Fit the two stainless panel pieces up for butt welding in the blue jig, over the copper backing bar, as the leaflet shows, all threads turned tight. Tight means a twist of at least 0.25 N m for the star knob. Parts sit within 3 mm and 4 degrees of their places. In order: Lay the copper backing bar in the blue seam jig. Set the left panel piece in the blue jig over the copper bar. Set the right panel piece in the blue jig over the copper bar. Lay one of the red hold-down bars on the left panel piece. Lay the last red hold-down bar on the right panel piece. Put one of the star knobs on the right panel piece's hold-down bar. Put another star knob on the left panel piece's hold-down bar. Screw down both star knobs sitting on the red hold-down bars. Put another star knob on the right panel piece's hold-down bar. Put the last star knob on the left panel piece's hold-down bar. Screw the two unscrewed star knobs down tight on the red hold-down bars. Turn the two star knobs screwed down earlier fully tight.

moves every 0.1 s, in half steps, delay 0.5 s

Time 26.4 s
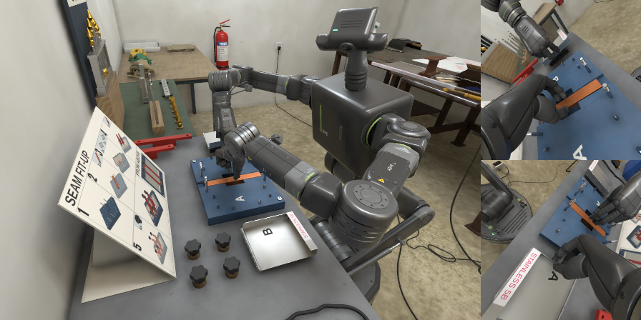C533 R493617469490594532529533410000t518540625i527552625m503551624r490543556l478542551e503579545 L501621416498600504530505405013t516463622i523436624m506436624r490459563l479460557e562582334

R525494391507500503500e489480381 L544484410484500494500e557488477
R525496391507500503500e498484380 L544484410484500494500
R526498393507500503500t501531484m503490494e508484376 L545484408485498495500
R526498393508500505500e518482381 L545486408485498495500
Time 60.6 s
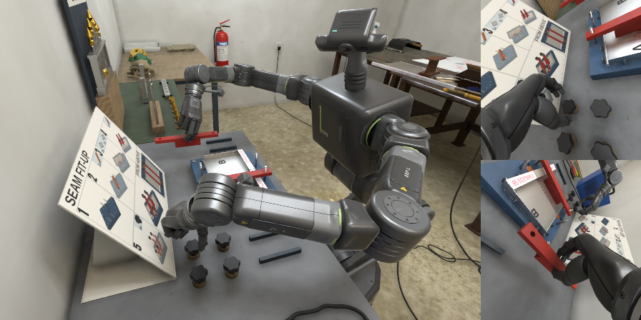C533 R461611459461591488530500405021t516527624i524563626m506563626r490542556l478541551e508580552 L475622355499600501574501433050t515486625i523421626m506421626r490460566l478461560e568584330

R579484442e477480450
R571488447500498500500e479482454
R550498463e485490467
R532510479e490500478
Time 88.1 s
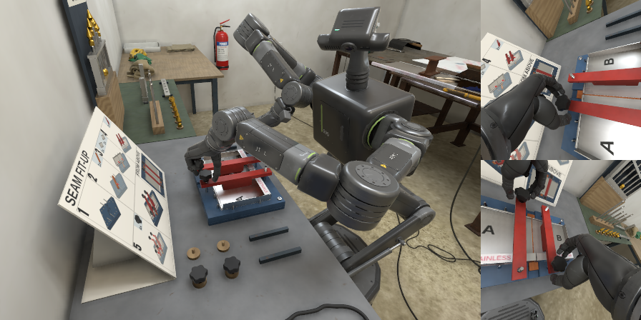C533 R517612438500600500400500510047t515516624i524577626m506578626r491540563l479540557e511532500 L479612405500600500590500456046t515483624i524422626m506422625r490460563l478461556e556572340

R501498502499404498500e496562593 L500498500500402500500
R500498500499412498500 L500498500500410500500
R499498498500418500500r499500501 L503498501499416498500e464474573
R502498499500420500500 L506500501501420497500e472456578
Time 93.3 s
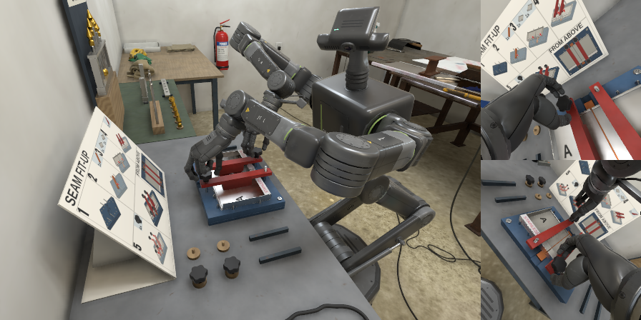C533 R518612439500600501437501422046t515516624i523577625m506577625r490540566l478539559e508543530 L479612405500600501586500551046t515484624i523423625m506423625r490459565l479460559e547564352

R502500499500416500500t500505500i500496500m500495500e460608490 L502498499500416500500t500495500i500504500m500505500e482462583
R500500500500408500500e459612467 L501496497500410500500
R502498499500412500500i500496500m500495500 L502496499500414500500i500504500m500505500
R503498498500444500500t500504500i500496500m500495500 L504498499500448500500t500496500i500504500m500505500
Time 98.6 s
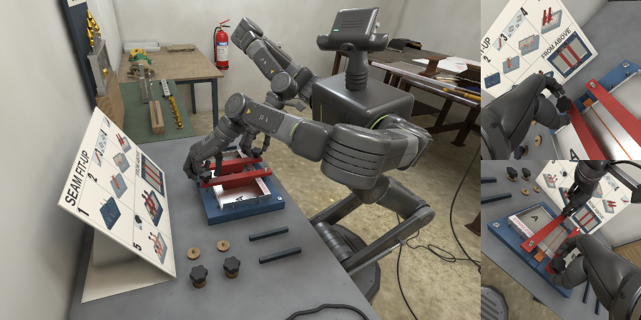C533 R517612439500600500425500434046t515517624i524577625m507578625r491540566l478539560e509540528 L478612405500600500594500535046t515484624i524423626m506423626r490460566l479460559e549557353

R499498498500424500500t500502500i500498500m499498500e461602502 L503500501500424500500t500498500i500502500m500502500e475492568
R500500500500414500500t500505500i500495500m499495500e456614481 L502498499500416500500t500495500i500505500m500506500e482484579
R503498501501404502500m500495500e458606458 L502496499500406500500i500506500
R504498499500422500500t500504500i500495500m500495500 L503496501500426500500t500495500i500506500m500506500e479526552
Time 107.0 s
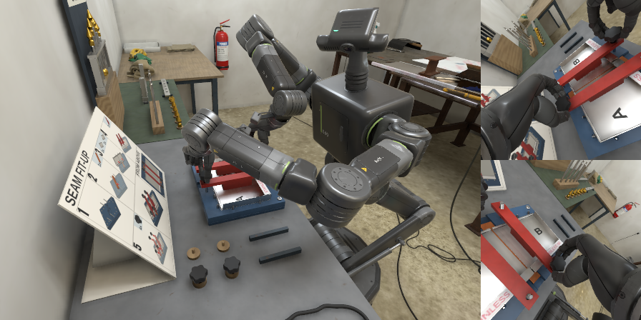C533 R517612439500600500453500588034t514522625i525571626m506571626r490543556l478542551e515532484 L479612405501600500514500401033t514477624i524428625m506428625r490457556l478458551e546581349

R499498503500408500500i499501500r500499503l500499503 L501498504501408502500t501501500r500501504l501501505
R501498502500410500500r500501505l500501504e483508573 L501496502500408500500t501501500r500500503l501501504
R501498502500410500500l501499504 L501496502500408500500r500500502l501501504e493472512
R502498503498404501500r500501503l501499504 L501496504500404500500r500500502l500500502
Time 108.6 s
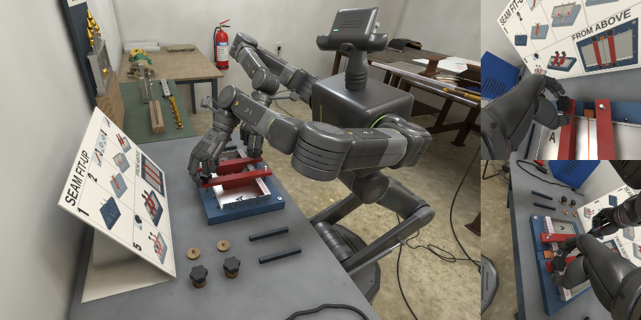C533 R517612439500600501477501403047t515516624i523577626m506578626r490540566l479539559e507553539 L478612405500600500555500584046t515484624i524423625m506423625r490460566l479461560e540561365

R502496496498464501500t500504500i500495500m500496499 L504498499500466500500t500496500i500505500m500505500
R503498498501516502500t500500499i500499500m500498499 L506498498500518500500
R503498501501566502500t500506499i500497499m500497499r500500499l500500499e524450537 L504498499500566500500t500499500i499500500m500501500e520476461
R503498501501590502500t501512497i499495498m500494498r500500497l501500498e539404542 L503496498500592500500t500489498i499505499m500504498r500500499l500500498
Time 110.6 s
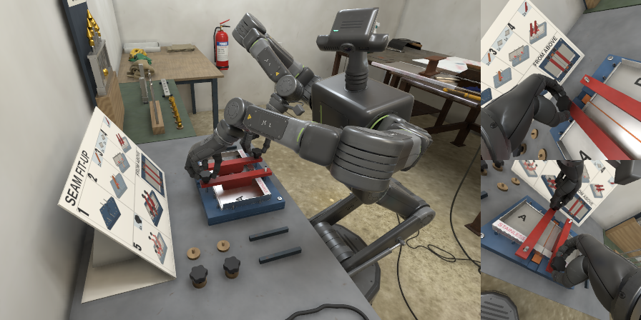C533 R517612439500600500401500489032t515523624i524569625m506570625r490541557l479540552e514529504 L478612405500600499597500476031t515476625i524429626m506431625r490459557l478459552e557561342

R504498502502598499500t500499500i500501500m500501500r500499500l500499500 L506500501499600498500t500500501i500499500m500499500
R504498502502566499500t500499500r500499500 L505498504500570500500t500502500i500499500m500499500l500499499
R504498502500526500500t500498500i499502500m500502500 Lt500502500i500498500m500498500
Rt500497500i500502500m500502500 L504498502500506500500t500503500i500497500m500498500
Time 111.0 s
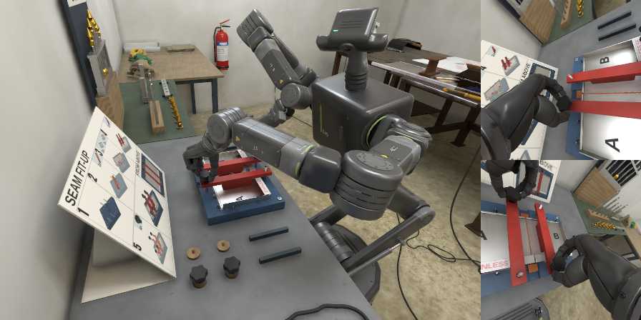C533 R517612439500600499415500552032t515523624i524569625m506570626r490542556l478541551e517527489 L478612405500600500563500422032t515477624i524430626m506431625r490458559l479459553e553577342

Rt500494500i500506500m500506500r500500501l501500501 Lt500505500i500494500m500494500r500500501l501500501
R499498503500500500500t500495500i500506500r500499504l501500503 L501498502t500505500m501494500r500500502l501501504
Rt500497500m500504499l501499503 Li500497500m501496500r500501506l500501503
Ri500501500m500501499r500499507l501499506 Ll500502505
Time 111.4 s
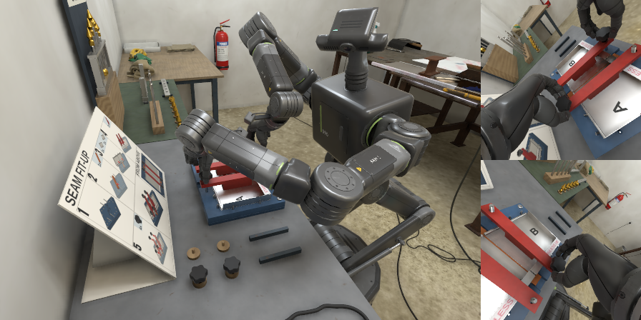C533 R517612439500600501456500590035t515522624i524571626m507571626r490542557l478541551e518529483 L478613405500600500511500401034t515478625i524428626m506429625r490458557l478459552e546582349

Rl500499504 L499496503i500501500r500500504
R501500504r500500504l500499504 L498496504r500500502l501501503
Rr500500502l500500502 Lr500500502
R499498503 Ll501500501
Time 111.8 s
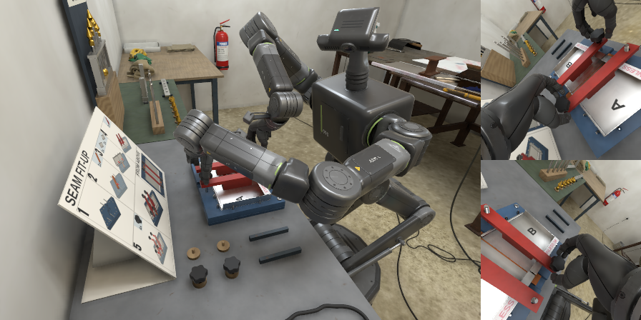C533 R518612439500600500456500590046t515517624i524577626m507577626r490541559l478540553e518529483 L479613405500600500510501400045t515482624i524422626m506423625r490458559l478459554e546582350

Ll500500501
Lr500501501
R501498502500480500500 L504498502499480498500
R501498502500440500500e501492521 L501498502497438499500
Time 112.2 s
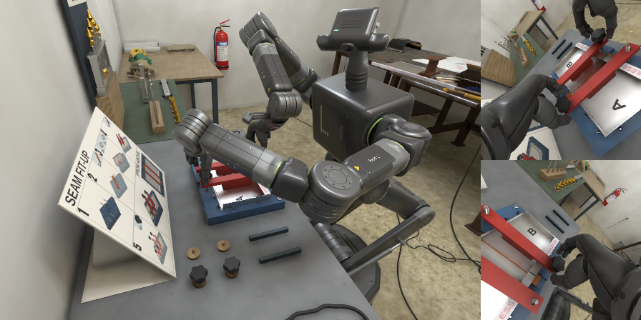C533 R517613439500600500456500590047t515516624i524577626m507577625r490540565l478539559e518529484 L478612405500600500510500401046t515483624i524423626m507422625r490459564l479461558e545581350

R502498499498408501500 L503498501498408501500
R503496501498400501500 L504496502501400502500e544472454
R503498501500404500500 L502496503501404502500
R499498503500406500500 L501498504500404500500
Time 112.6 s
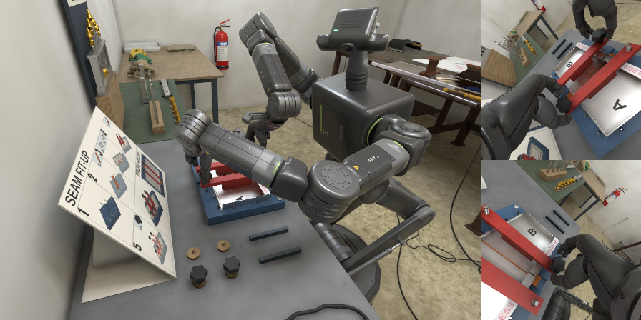C533 R517612439500600500455500589047t515516624i524577626m507577625r490540566l479539559e517529484 L478612405500600500511500401046t515483624i524423626m507422625r490460566l479461559e546581349

R499500503500408500500e479512581 L501500504502406499500
R501498504500408500500 L501498504502406499500e486472519
R504498502500402500500 L501498502500402500500
R501498502499398498500e477550615 L501498502498398501500
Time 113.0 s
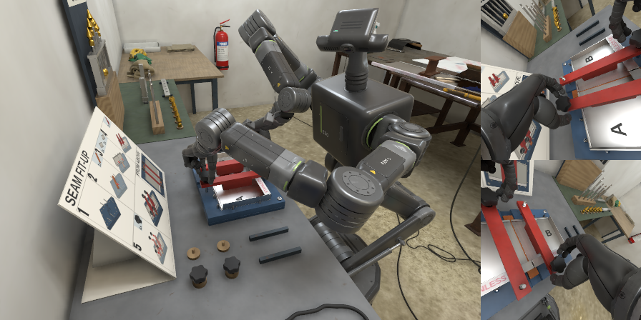C533 R517612439500600500411500546047t515516624i524577626m507577625r490540566l479539559e516528494 L478612405500600499567500426046t515483624i524423626m507422625r490460566l478461559e555576340

R499498503497400499500 L499496503498398501500
R499498503498402501500e498548604 L501496502500398500500
R501500502498410501500 L501498502500406500500
R502496499500420500500 L503498501499418498500e460486567
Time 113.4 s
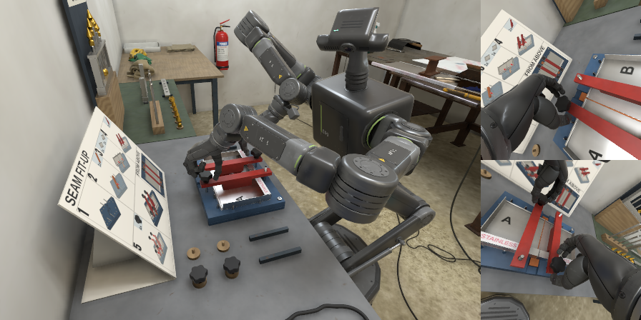C533 R517612439500600501402500479047t515516624i524577626m507577625r490540566l479539559e511532513 L478613406501600500599499485046t515483624i524423626m507422625r490460566l478461559e553570343

R502496499500424500500 L504498499499422498500e468468571
R502498499500424500500e485554529 L504498499499424498500e477452575
R502498499498424501500e470580517 L503498501500424500500e481450574
R500500500500424500500t500502500i500497500m500498500e462600501 L502498499500424500500t500498500i500504500m500503500e482458579
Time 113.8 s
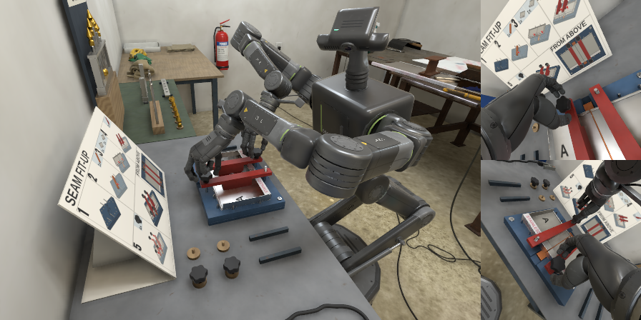C533 R517613439500600500441500419047t515516624i524577626m507577625r490540566l479539559e510543534 L478613406500600500584500555046t515483624i524423626m507422625r490460566l478461559e544565355

R500500500500414500500t500505500i500494500m500495500e456616481 L501498497500414500500t500495500i500507500m500505500e482472583
R502498499500402500500t500505500e458606458 L502496499500406500500m500505500e472510575
R503498498498426501500t500505500i500494500m500495500 L503496501500428500500t500495500i500505500m500505500
R503498498498466501500t500504500i500499500m500495500 Lt500496500m500505500
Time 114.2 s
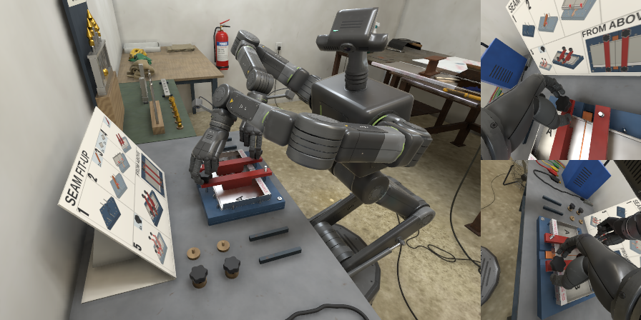C533 R517612439500600500492500400047t515516624i524577626m507577625r490540566l479539559e506554540 L478613406500600500541500591046t515483624i524423626m507422625r490460566l478461559e539557370

R504498499501522502500t500504500 L504498499500524500500t500499500m500501500
R504498502501570502500t500503499i500496499m500499499e521462536 L506498501500572500500t500495499i499505499m500503499r500500499e523460461
R503498501500590500500t501510497i499493498m499496498r500500498l500500498e533420540 L503498501500592500500t501490498i499508498m500505498r500500497l501500497
R503498501500590500500t502516496i499490498m499492497r500500497l501500497e534412526 L502498499500590500500t500495499i499506499m500503499
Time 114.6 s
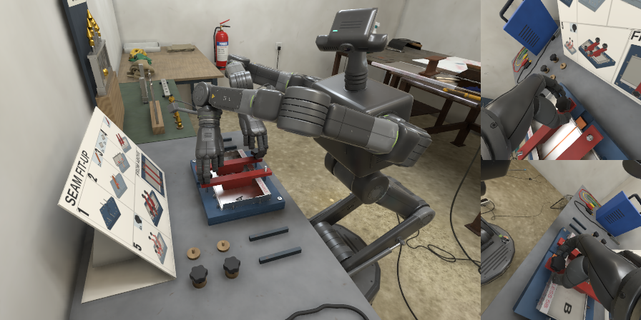C533 R517612439501600500552499415038t515520624i524573626m507573625r490540566l479539559e499574534 L478612406500600500480500598037t515479624i524428626m507427626r490460566l478461559e534556384

R502498499500586500500t502518496i498489498m499490497 L502498499500584500500t500494499m500503499r500500497
R502498499500582500500t502517496m500490497r500500497l501501497e515444486 L502498499503580501500t500495499r500500497l501499497
R500498500500580500500t502513497i499492498m500493498r500500497 L501498502503580501500i499506498r500500497
R502498499500582500500t501508498i499494498m500495498l500500498e497462454 L501496502501582502500t500495499m500502499r500500497
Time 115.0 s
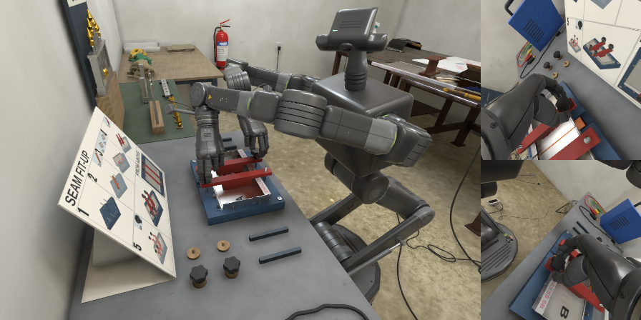C533 R517613439500600500530500405033t515524624i524571625m507571625r490540566l479539559e502566539 L478613406501600500505500600032t515476624i524430626m506429625r490460566l478461559e538551378

R502498499500590500500t501507499i499494499m500496499r500500497l500500498 L501498502500590500500i500505499r500500497l500500498
R500498500500598500500i499495499m500497499l500500498 L503498501500596500500t501494499m500503499l500500498
R500498500500602500500r500501497l500501498e503442391 L503496501502600499500t501492498i499506499r500499498
R502498499500602500500t500509498l500501498 L503498501502600499500l500499499
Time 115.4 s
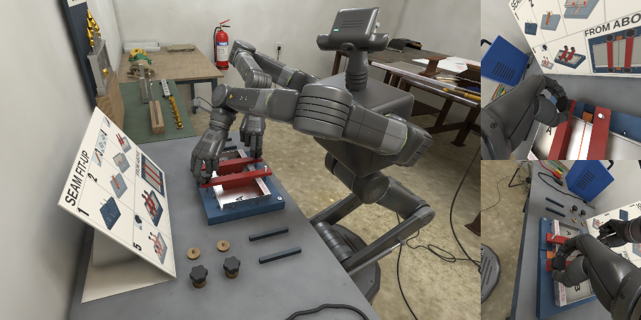C533 R517613439500600500470500405030t515525624i524570626m506570625r490540562l479540556e506553538 L478613406501600500561500579031t515476624i524430626m506429625r490460562l479460555e545549364

R501498502501600502500t500511497i499495499m500497499 L501498502501598502500l500499499
R501498502501592502500t501512497m500496499r499501499l500501499e515470402 L501498502501592502500r499499499e518542465
R501498502500586500500 L501498502500586500500t501493499l500499499
R499498503500588500500t501505499i499498499m500498499r500501500 L501496502500586500500e487566492
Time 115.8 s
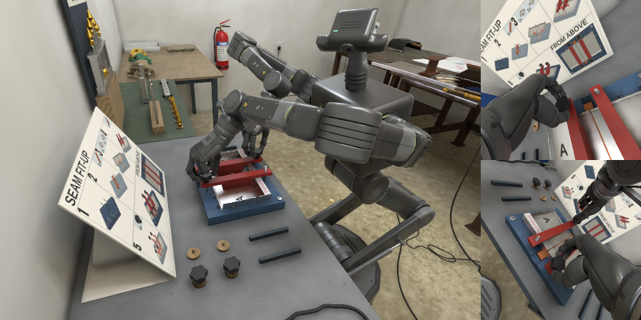C533 R517613439501600500417501443031t516524624i524569625m506569625r490540559l479540553e505543520 L478613405501600499597500524031t515476624i524430626m506430625r491460558l479460553e553554349

R499498503500590500500t500499500i500501500m500500499r501499501l500499500 L501496502500590500500r500499499e472596504
R501498502502592499500t500499500m500501500e525484443 L501498502500594500500t501495499i500504499m500502500e459594524
R502498503499600498500t501499500i500502500m500502500e540468448 L501498502500600500500t500499500i500501500m500501500
R502498503499598498500t502499500i500503500m500503500e540468455 L502498503501596502500t499501500i500499500m500499500r500501501
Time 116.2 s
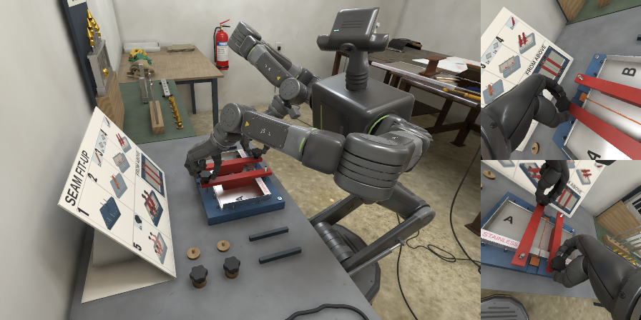C533 R517613439500600500400500509031t514524624i524569625m506569625r490541557l478541551e508536500 L478613405501600500590499457031t515476624i523431626m506430625r490459557l479459552e557563341

R501498502499562498500t501497500i500505500m500504500 L502498503501562502500t499501500i500498500m500498500
Rt501495500i500506500m500505500r500500502l501499502 L502498503t499502500i500498500m500497500
Rm500504501r499501505l501499505 L501498502498504501500t499502500i500497500m500497500
Lt499505500i500493500m500495500r500500502l500501502
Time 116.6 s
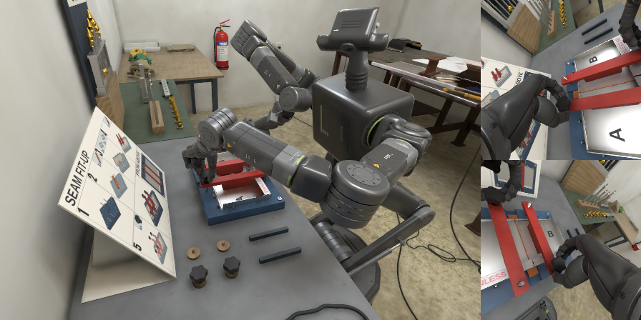C533 R517613439500600501427499568034t513521624i524570625m506570624r491540558l478541551e514532487 L478613405501600500546499411031t516477624i524431626m506430625r490458556l478458551e550580345

Rr499500503 Li500494500r500500504l501502503
Rm500501500r500500502l500500502 Lt500503500i500497500l500502505
Rr500500502 Lr500499504l500501503
R503498501r500500502l500500502 Lr500500504
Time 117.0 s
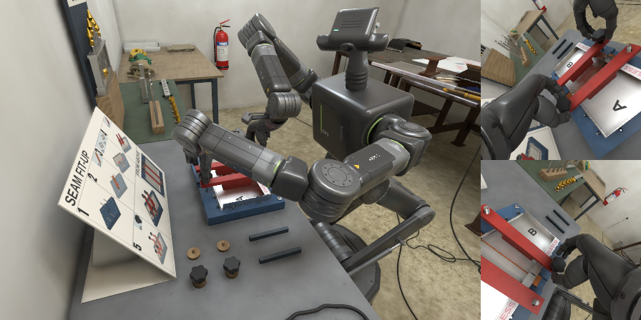C533 R517613439500600500456500590043t515518624i524576625m506575624r491540559l478540553e517530484 L478613406501600501510500401036t515479624i524428626m506427625r490459557l478458551e546580350

Rr500500502l500500502 Lr500500503l500500502
hold
Rr500499501 Lr500500502
Ll501500502
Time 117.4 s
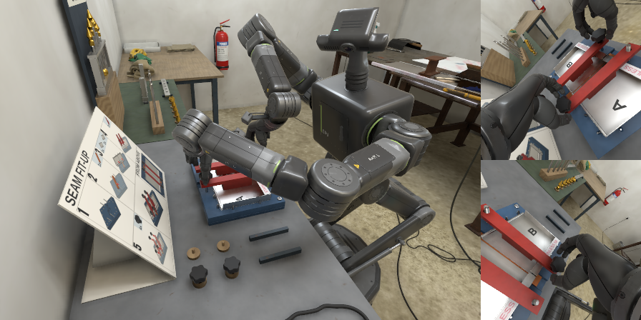C533 R517613439500600500456500590046t515516624i524577625m506577625r490541563l479539557e517530484 L478613405500600500510500401045t515483624i524423626m506423625r490459561l478461555e545580350

hold
R501498502500472500500 L502484496500498500500t500502500i500498499m500498500
R501498502498428501500e500490526 L503462486500494500500
R502496503498398501500 L504458459500486500500i500498500m500498500
R502496503500390500500 L506474425498478501500
R499482503500414500500 L505492397500472500500
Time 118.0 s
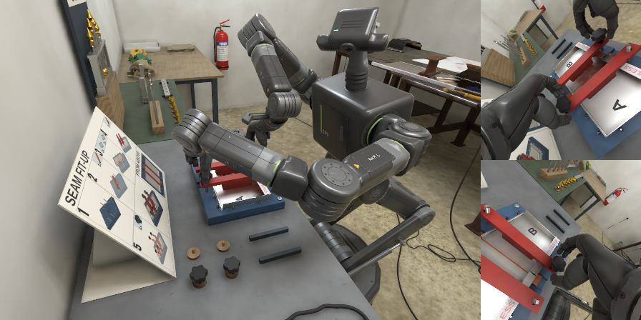C533 R517613439501600500456500590047t515516624i524577625m506577625r490540566l478539559e517530484 L478613405500600500510500401046t515484624i524423626m506423625r490459566l479461558e545580350

R495458503500454500500 L504498388500468500500
R477450515498474501500e505488566 L505498387500468500500
R450464530498474501500 L507496390500470500500
R430476543500468500500 L506498391500468500500e540496467
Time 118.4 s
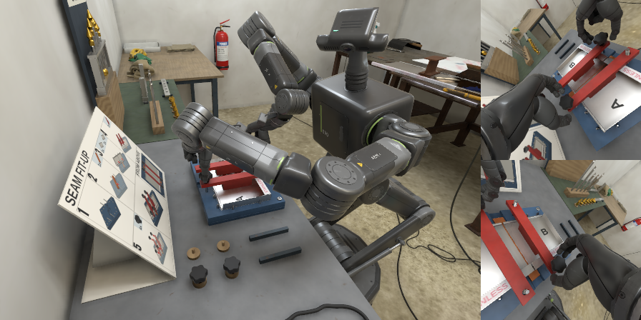C533 R517613439500600500416500555047t515516624i524577625m506577625r490540566l478539559e515529492 L479607399500600500517500401049t515485624i524421625m506421625r490459566l479461559e549578346

R423482547500466500500 L502502394497468499500e539496472
R421482547500464500500 L504508392497468499500e532500477
R422480546501464502500 L507518393500468500500e534508478
R425482546499464503500 L506536406500468500500e529514481
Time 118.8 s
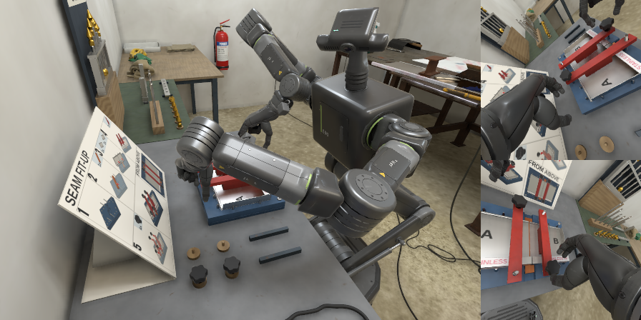C533 R514605441500600500402500521047t515516624i524577625m506577625r490540566l478539559e515528508 L480606375500600500539500408050t515485624i524421626m506421625r490459566l479461559e559579336

R425482546499462503500 L504554421498470501500
R422484546500462500500 L504556447498478501500
R422482546500464500500 L503550472498488501500
R424482545501464502500e513538553 L501530490498494501500
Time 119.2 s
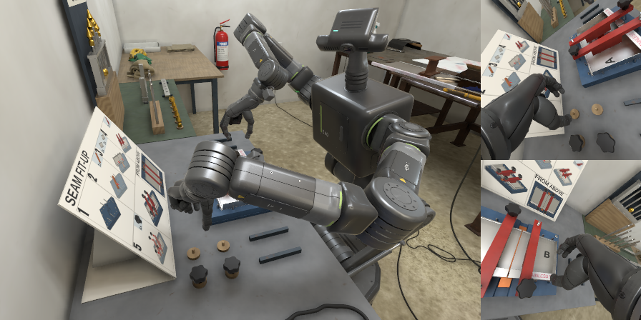C533 R497602450501600500400501496047t515516624i524577625m506577625r490540566l478539559e513536530 L480608352500600500559500419050t515485624i524421626m506421625r490459566l479461559e567579331

R424482545499462503500 L502512499
R428484544499464503500
R434486541500468500500
R447486532500474500500
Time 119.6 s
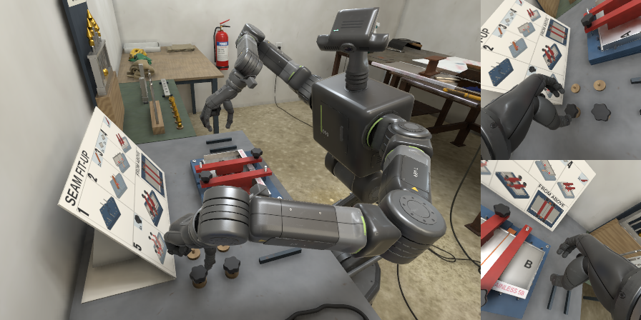C533 R481598459501600500405501470047t515516624i524577625m506577625r490540566l478539559e514547547 L481619337500600500573500432050t515485624i524421626m506421625r490459566l479461559e572584328

R460490523501480502500
R478492514501488502500
R492494505
hold
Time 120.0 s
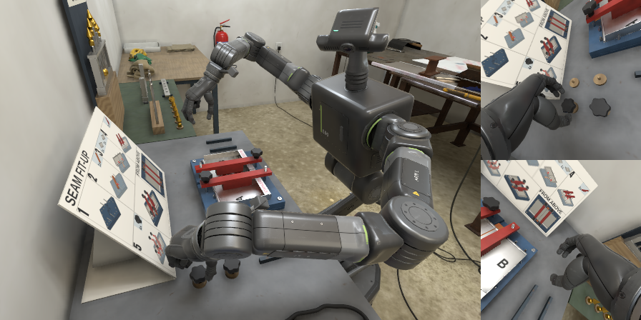C533 R465595468500600500416500446047t515516624i524577625m506577625r490540566l478539559e516554555 L481622337500600499574500433050t515485624i524421626m506421625r490459566l479461559e573585327

R503498501
hold
hold
hold
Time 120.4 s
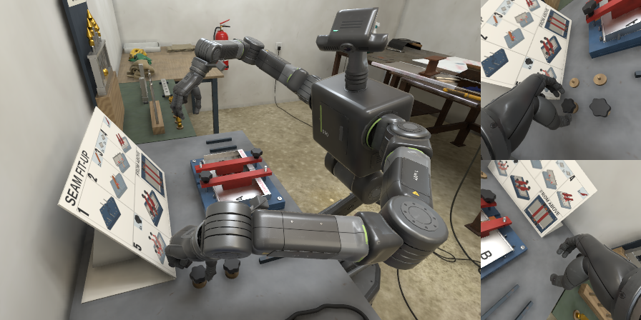C533 R457593472500600500423500436047t515516624i524577625m506577625r490540566l478539559e515556555 L481622337500600499574500433050t515485624i524421626m506421625r490459566l479461559e573585327

L503498501
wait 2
L502500499
L502512499
L501524502502500499500t500497500i500503500m500503500
L501526502t500491500i500509500m500508500
L501520502500502500500t500495500i500506500m500505500
L503512501t501491499i500504499m500504499r500500499
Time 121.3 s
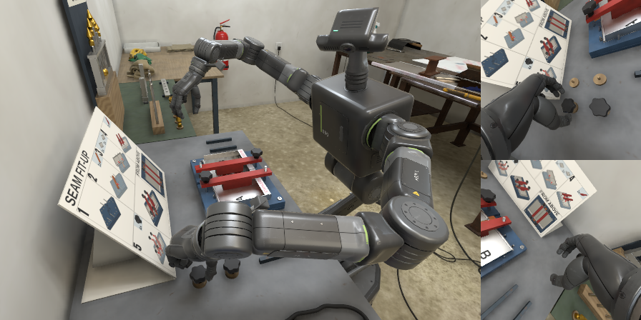C533 R457593472500600500423500436047t515516624i524577625m506577625r490540566l478539559e515556555 L481622336500600499574500433050t515485624i524421626m506421625r490459566l479461559e573585327

Lt500499500i500503500m500502500r500501500
Lt500497500i500505500m500504500
Lt500502500
Lt500498500i500502500m500501500
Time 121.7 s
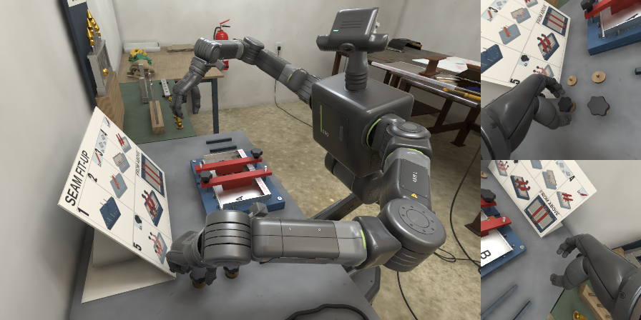C533 R457593472500600500423500436047t515516624i524577625m506577625r490540566l478539559e515556555 L481627336500600500574500433040t515481624i524426626m506426625r490459566l479461559e573587327

L501498502t501485497i499506498m500505498r500499498l500500499
L502494503t502474493i498511497m500510497r500500497l500500497
L501474509500496500500t503473491i498513496m500511496r500500497
L501448516500492500500t503475492i498514496m499512496r500500497
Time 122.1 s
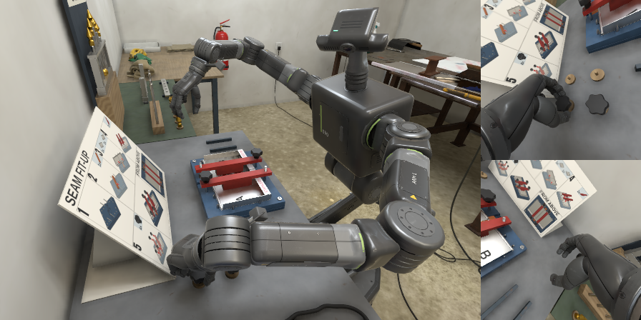C533 R457593472500600500423500436047t515516624i524577625m506577625r490540566l478539559e515556555 L481628336500600500574500432033t515478624i524430626m506429625r490460566l479461559e573588327

L499426539500486500500t503477493i499513497r500500497l501499498e503466498
L496418560500478500500t502482495i499511497m500510497r500500497l501499498e502458499
L494416575500472500500t502487497i499509498m500507498r500500497l501499498
L493420585500472500500t501488497i499508498r500500497l500500498
